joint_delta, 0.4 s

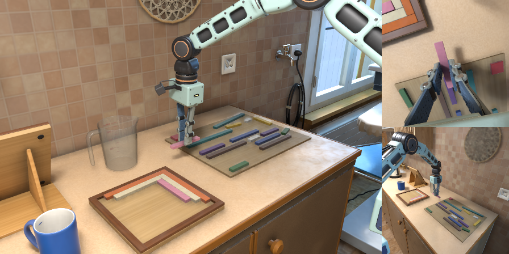R joints -4 47 7 73 -8 57 -65, 648 81 88, 6 -1 -100, 97 -21 6, 17. Torso joints 437. Base. Camera 38 783 513, 59 -71 -39, -77 -64 -1

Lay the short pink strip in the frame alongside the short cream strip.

R414498507505495500583495
